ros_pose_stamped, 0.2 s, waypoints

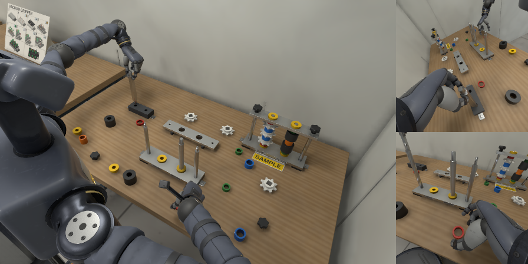R 362 -107 61, -17 45 -87, 93 36 0, 46, tips 15 5 124, 15 88 126, 6 43 74, -10 40 66, -21 39 60. L 510 496 202, -24 -9 -97, -36 93 0, 6, tips 14 -32 124, 16 -61 125, 6 -45 63, -10 -42 56, -22 -41 51. Camera 79 -514 849, 48 55 -69, 78 -62 4
right_pose: {position: {x: 0.3619, y: -0.1073, z: 0.0613}, orientation: {x: -0.548, y: -0.798, z: -0.144, w: 0.205}}
right_gripper: {position: 0.0456}
right_thumb: {thumb_x: 0.0152, thumb_y: 0.0053, thumb_z: 0.1242}
right_index: {index_x: 0.0154, index_y: 0.0884, index_z: 0.1257}
right_middle: {middle_x: 0.0062, middle_y: 0.0435, middle_z: 0.0744}
right_ring: {ring_x: -0.0101, ring_y: 0.0404, ring_z: 0.0662}
right_little: {little_x: -0.0211, little_y: 0.0385, little_z: 0.0595}
left_pose: {position: {x: 0.5099, y: 0.4960, z: 0.2016}, orientation: {x: 0.181, y: -0.975, z: 0.023, w: 0.130}}
left_gripper: {position: 0.0057}
left_thumb: {thumb_x: 0.0144, thumb_y: -0.0324, thumb_z: 0.1240}
left_index: {index_x: 0.0157, index_y: -0.0614, index_z: 0.1247}
left_middle: {middle_x: 0.0064, middle_y: -0.0449, middle_z: 0.0630}
left_ring: {ring_x: -0.0102, ring_y: -0.0416, ring_z: 0.0565}
left_little: {little_x: -0.0217, little_y: -0.0414, little_z: 0.0511}

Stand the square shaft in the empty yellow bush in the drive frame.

right_pose: {position: {x: 0.3616, y: -0.1078, z: 0.0613}, orientation: {x: -0.548, y: -0.798, z: -0.144, w: 0.205}}
right_gripper: {position: 0.0458}
right_thumb: {thumb_x: 0.0152, thumb_y: 0.0056, thumb_z: 0.1243}
right_index: {index_x: 0.0146, index_y: 0.0891, index_z: 0.1255}
right_middle: {middle_x: 0.0062, middle_y: 0.0434, middle_z: 0.0744}
right_ring: {ring_x: -0.0101, ring_y: 0.0403, ring_z: 0.0658}
right_little: {little_x: -0.0208, little_y: 0.0385, little_z: 0.0595}
left_pose: {position: {x: 0.5091, y: 0.4881, z: 0.2294}, orientation: {x: 0.181, y: -0.975, z: 0.022, w: 0.130}}
left_gripper: {position: 0.0000}
left_thumb: {thumb_x: 0.0181, thumb_y: -0.0565, thumb_z: 0.1146}
left_index: {index_x: 0.0195, index_y: -0.0386, index_z: 0.1152}
left_middle: {middle_x: 0.0063, middle_y: -0.0451, middle_z: 0.0627}
left_ring: {ring_x: -0.0102, ring_y: -0.0436, ring_z: 0.0555}
left_little: {little_x: -0.0213, little_y: -0.0414, little_z: 0.0509}
